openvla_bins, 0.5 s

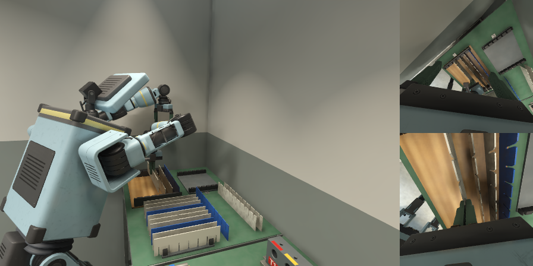R -271 222 1311, -1 99 15, 93 -4 35, 2. L -234 -66 1479, -4 98 20, 86 13 -49, 110. Base. Camera 580, 3 -98 -20

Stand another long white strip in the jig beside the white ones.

127 147 131 137 128 131 0 128 128 128 128 128 128 255 128 128 128
